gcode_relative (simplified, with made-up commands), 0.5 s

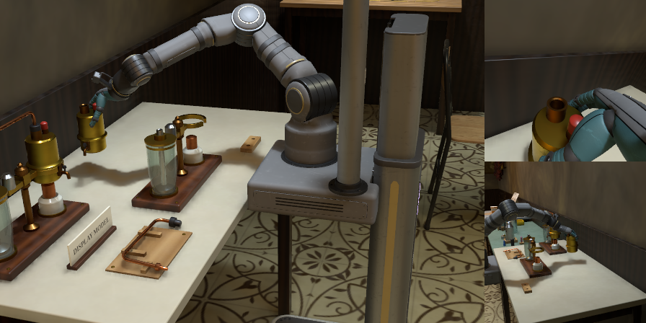R 643 67 161, 46 34 -82, 59 -81 0, 63, tips 12 4 105, 20 78 106, 6 79 106. Base. Camera -230 1491 733, 28 -87 -40, -96 -29 -3

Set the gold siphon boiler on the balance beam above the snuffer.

G91 G1 X-37.1 Y-24.4 Z46.6 A-0.1 B0.2 C20.8 S47.6
